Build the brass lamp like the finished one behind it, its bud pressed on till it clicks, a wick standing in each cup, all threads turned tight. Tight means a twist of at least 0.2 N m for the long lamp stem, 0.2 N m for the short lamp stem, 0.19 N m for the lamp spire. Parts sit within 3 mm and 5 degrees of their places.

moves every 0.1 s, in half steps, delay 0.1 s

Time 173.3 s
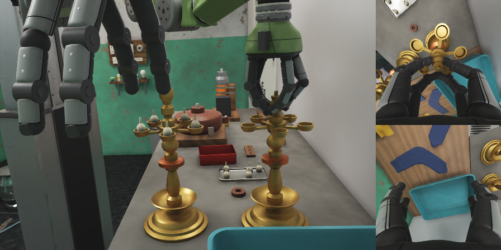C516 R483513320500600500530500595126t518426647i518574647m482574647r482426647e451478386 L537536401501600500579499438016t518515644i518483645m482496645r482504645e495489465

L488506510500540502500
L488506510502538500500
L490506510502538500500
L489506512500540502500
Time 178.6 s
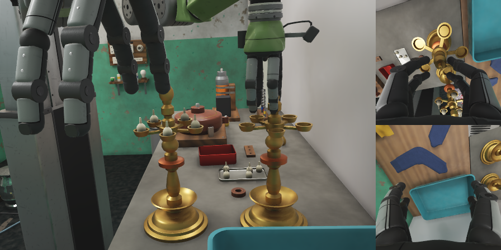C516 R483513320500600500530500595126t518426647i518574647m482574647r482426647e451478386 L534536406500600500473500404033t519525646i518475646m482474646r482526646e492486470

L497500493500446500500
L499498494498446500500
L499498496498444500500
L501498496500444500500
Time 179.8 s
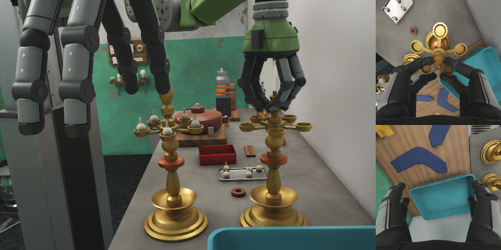C516 R483513320500600500530500595126t518426647i518574647m482574647r482426647e451478386 L536536401500600499572499431021t518519645i518482645m482488643r482512643e495489465

Li500496502m500494504r500506504
Lm500501502
Lr500497501
Lm500504501r500496501
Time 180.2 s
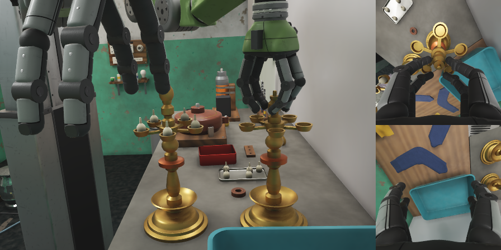C516 R483513320500600500530500595126t518426647i518574647m482574647r482426647e451478386 L536536401500600499572500430027t518521647i518479647m482483646r482517646e495489465

Lm500505500r500496501
Lm500506500r500495500
Lm500506500r500494500
Lm500506500r500494500
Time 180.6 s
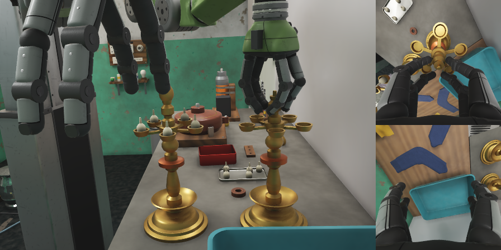C516 R483513320500600500530500595126t518426647i518574647m482574647r482426647e451478386 L536536401500600499572499430027t518521647i518479647m482489647r482512647e495489465

Lm500506500r500494500
Lt500490497i500513496m500512494r500488495
Lt500471486i500539479m500536474r500465475
Lt500499500i500504500m500502499r500497499
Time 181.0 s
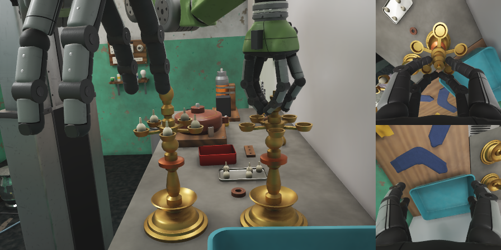C516 R483513320500600500530500595126t518426647i518574647m482574647r482426647e451478386 L536536401500600499572500430023t518520647i518481647m482494647r482507647e495489465

Lt500484493i500522490m500524486r500476486
Lt500467481i500544470m500543464r500456464
L497500504500502500500t500455467i500555448m500553440r500447440
L495500505500516500500i500554450r500447441
L492504509500532500500t500457468m500552441
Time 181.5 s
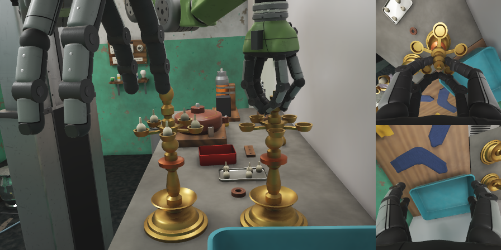C516 R483513320500600500530500595126t518426647i518574647m482574647r482426647e451478386 L536536401500600499571500430017t518517646i518484645m482496646r482505646e495489465

L492506511500538500500m500552442r500448442
L491508513500538500500t499458469
L494508511500530500500
L494508509502520500500i500553453
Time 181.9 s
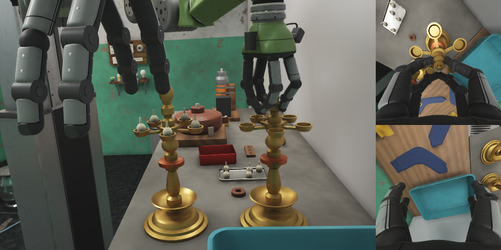C516 R483513320500600500530500595126t518426647i518574647m482574647r482426647e451478386 L535536402501600499551499414017t519517645i518485645m482496645r482505645e494489467

L494506507502514500500
L494506507502514502500
L494506507500514502500
L497498504500500500500
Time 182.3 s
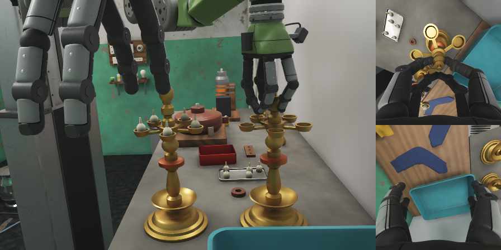C516 R483513320500600500530500595126t518426647i518574647m482574647r482426647e451478386 L535536402501600500541499409017t519517644i518485644m482496645r482505645e493489467

hold
hold
hold
hold
L497502505500504500500
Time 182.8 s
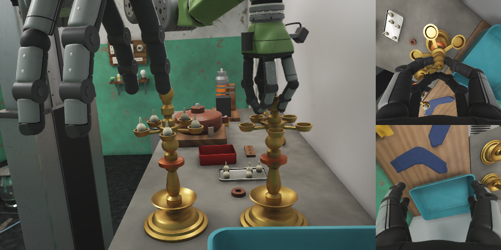C516 R483513320500600500530500595126t518426647i518574647m482574647r482426647e451478386 L535536402501600500541500409017t519517644i518485644m482496645r482505645e493489467

L495504505500508502500
L494506507500516502500
L494508509500522500500
L494508509502524500500
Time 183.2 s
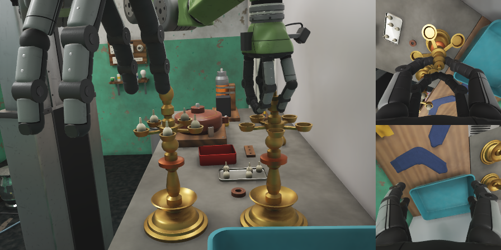C516 R483513320500600500530500595126t518426647i518574647m482574647r482426647e451478386 L535536403501600499534499406017t519517644i518485644m482496645r482505645e493489467

L494508509502524502500
L494508509500520502500
L494508507500514502500
L494508507502510502500
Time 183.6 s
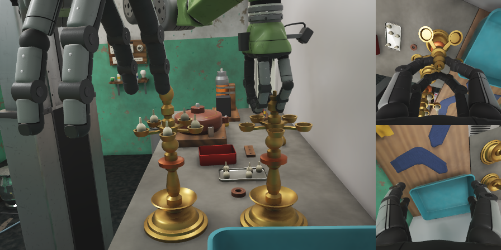C516 R483513320500600500530500595126t518426647i518574647m482574647r482426647e451478386 L534536403501600499520499402016t519517644i518485644m482496645r482505645e493488468

L494508507502510502500
L494508507502510502500
L494508507500510502500
L494508507500512502500
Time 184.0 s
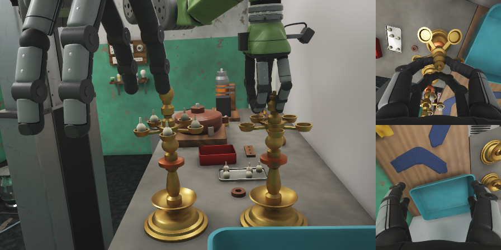C516 R483513320500600500530500595126t518426647i518574647m482574647r482426647e451478386 L534536403501600500515500401016t520517644i518485644m482496645r482505645e493488468

L494508507502512500500
L494508507502510500500
L494508507500510502500
L494506507500512502500
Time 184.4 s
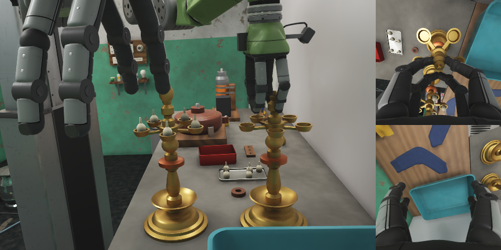C516 R483513320500600500530500595126t518426647i518574647m482574647r482426647e451478386 L534536404501600500509499400016t520517644i518485644m482496645r482505645e493488468

L496506507502512502500
L496508507502512502500
L494508507500510502500t498457470i501553453
L494506507500510500500i501553453
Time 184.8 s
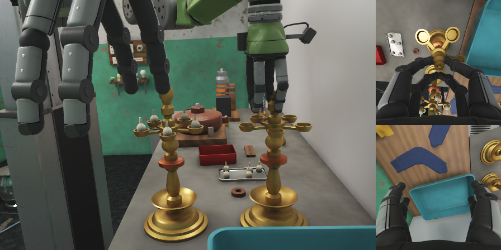C516 R483513320500600500530500595126t518426647i518574647m482574647r482426647e451478386 L534536404501600499503499400017t520517644i518485644m482496645r482505645e493488469

L496506507502512500500i501553453
L496508507502512502500i502553453
L496506507500512502500i502553453
L496506509500518502500i502553453
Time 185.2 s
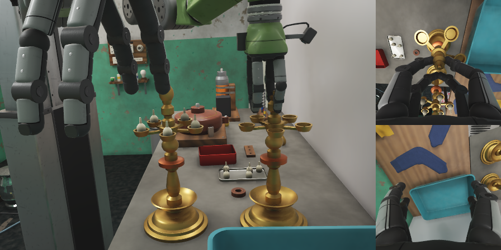C516 R483513320500600500530500595126t518426647i518574647m482574647r482426647e451478386 L534536404501600499497499400017t520517644i518485644m482496645r482505645e492488469

L496508509502524500500i502553453
L496508509502520500500i502553453
L497498504500498500500i502553453
Li502553453
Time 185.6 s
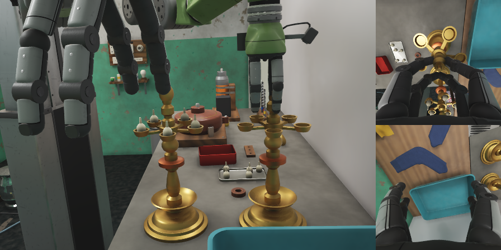C516 R483513320500600500530500595126t518426647i518574647m482574647r482426647e451478386 L534537405501600499486500401016t519517644i518485644m482496645r482505645e492487469

Li502553453
Li502553453
Li502553453
Li502553453
L496500507500502502500i502553453
L496502507502506502500i502553453
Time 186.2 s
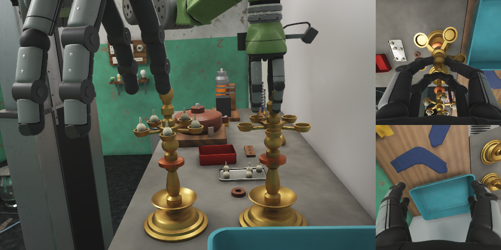C516 R483513320500600500530500595126t518426647i518574647m482574647r482426647e450478386 L534536404501600499489499401016t518517644i518485644m482496645r482505645e492487469

L496504509502514502500i502553453
L496506511500522500500i502553453
L496506511500524500500i502553453
L496506511502526500500i502552453
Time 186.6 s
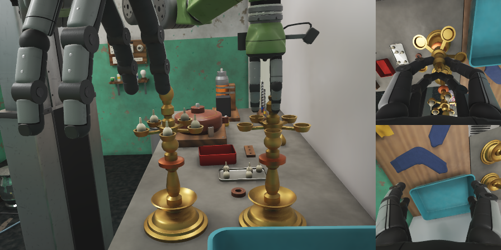C516 R483513320500600500530500595126t518426647i518574647m482574647r482426647e450478386 L534537405501600499478499402016t518517644i518486644m482496645r482505645e492487470

L498506512502526502500i502552453
L498506512502526502500i502552454
L498506512502520500500i502552454
L496506511502514500500i502551455
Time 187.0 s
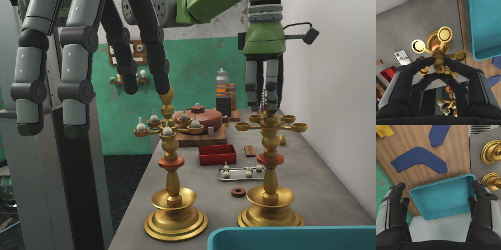C516 R483513320500600500530500595126t518426647i518574647m482574647r482426647e451478386 L535537406500600499461499408013t518517644i518487644m482496645r482505645e492486470

L496506511502510502500i502550455
L496506511502508502500i502550455
L496506509502508500500i502550455
L496506509500508500500i502550455
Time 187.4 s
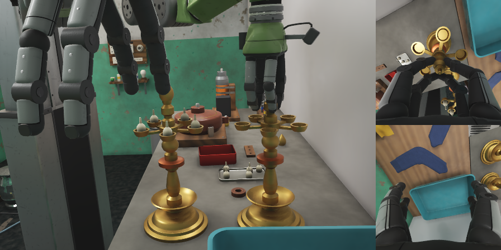C516 R483513320500600500530500595126t518426647i518574647m482574647r482426647e450478386 L535537406500600499454499411013t518517644i518488644m482496645r482505645e492486471

L496506509500506500500i502550455
Li502550455
Li502549455
Li502549455
L499498504500500500500i502549455
Li502549455
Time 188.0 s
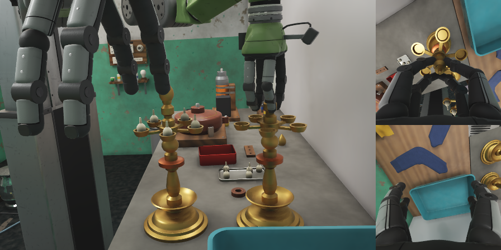C516 R483513320500600500530500595126t518426647i518574647m482574647r482426647e450478386 L535537406500600499451499413012t518517644i518488644m482496645r482505645e492486471

Li501549455
Li501549455
L497498504i501549455
Li501549455
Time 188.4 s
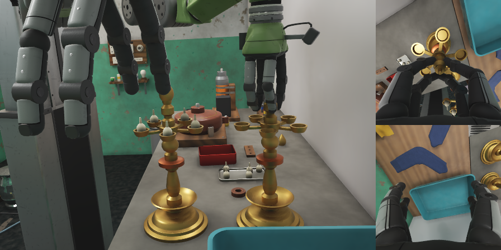C516 R483513320500600500530500595126t518426647i518574647m482574647r482426647e450478386 L535537405500600499451499413012t518516644i518488644m482496645r482505645e492486471

Lm500551442
Lt501458471m500550442r500449442
Lr500450442
Lt500474487i500533480m500534473r500466473
Lt499498499i500504499m500501499r500499499
Lt499501500i500499500m500495500r500505500
L497498505t499502500i500499500m500494500r500505500
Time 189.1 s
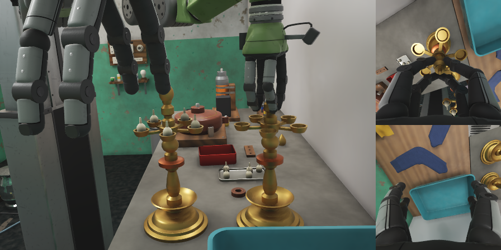C516 R483513320500600500530500595126t518426647i518574647m482574647r482426647e451478386 L535537405500600499451499413013t519517644i518488644m482496645r482506645e492486470

Lt499501500i500499500m500495500r500505500
Lt499501500i500498500
Lt500508501i500491501m500489501r500511501
Lt501511501i500488501m500484501r500515501
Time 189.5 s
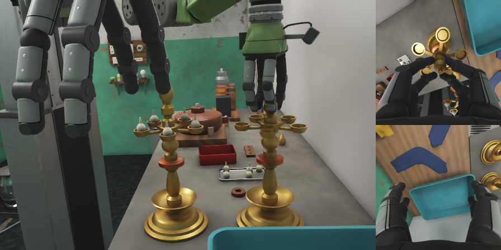C516 R483513320500600500530500595126t518426647i518574647m482574647r482426647e451478386 L535536406500600499451499413019t518520645i518485645m482490645r482511646e492486470

Lt501512502i500492502m500485501
Lt501504501i500496501
L499498504t500498501m500496500
L498494510502500500500t500495500m500499500r500501500
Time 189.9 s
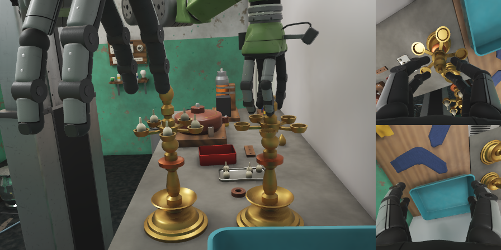C516 R483513320500600500530500595126t518426647i518574647m482574647r482426647e451478386 L535536406500600499451499413041t519532647i518475646m482475647r482525647e492486470

L496494511t500495500
Lt500496500
L497498504m500501500r500499500
hold
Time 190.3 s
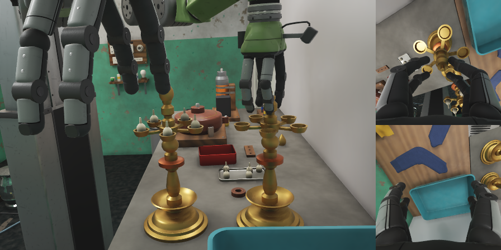C516 R483513320500600500530500595126t518426647i518574647m482574647r482426647e451478386 L534536407500600500451500413035t519526647i518475646m482474647r482526647e492486471

hold
L490498498500478502500
L481498492500454502500
L486500491500446500500
